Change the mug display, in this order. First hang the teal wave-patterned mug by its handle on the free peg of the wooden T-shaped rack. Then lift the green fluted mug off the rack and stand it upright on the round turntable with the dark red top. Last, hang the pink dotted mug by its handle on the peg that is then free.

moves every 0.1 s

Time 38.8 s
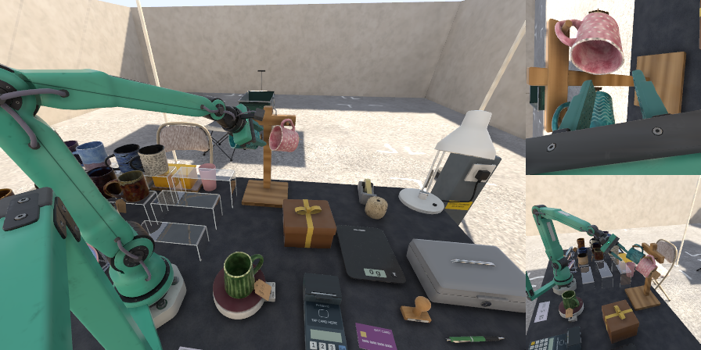C531 R500565420554557562517565426045

hold
hold
hold
hold
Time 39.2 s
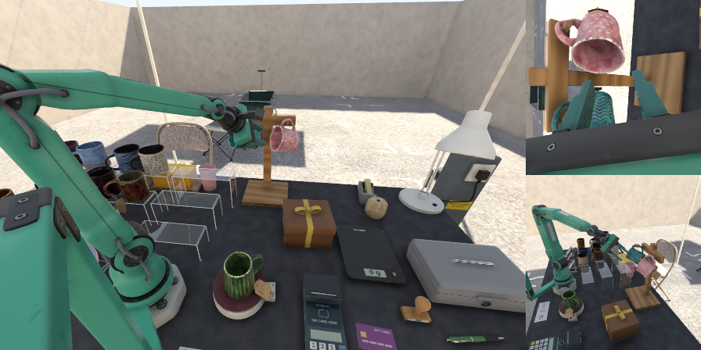C531 R500565421554557562517565426045

hold
hold
hold
hold
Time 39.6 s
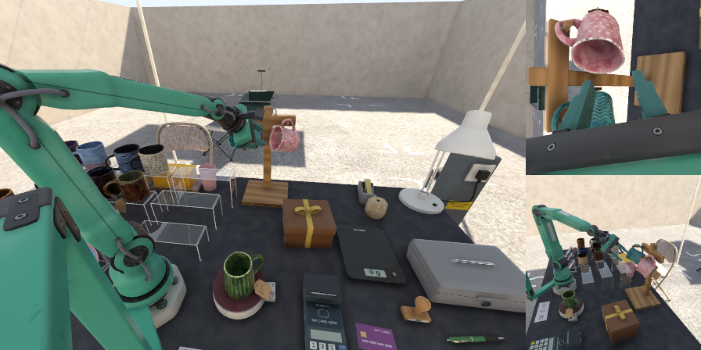C531 R500565421554557562517565426045

hold
hold
hold
hold
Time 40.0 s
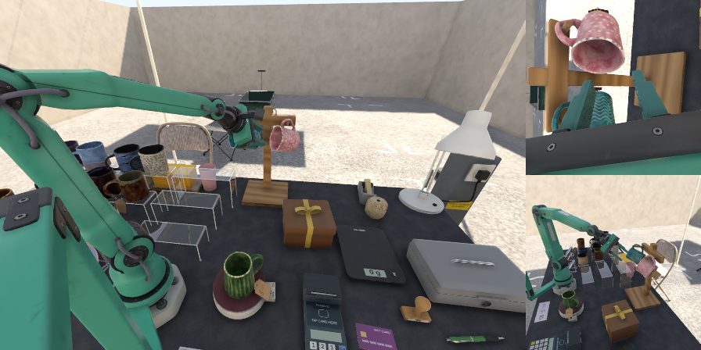C531 R500565421554557562517565426045

hold
hold
hold
hold
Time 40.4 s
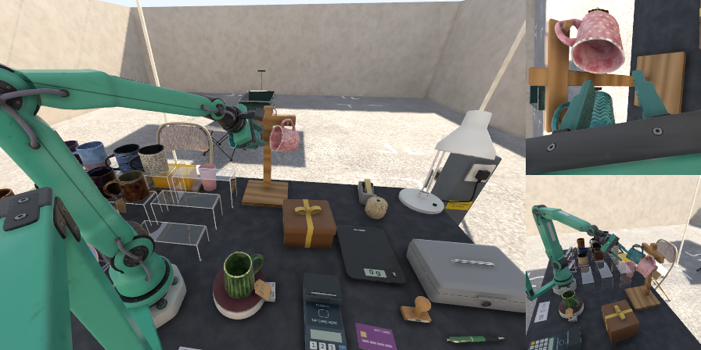C531 R500565421554557562517565426045

done
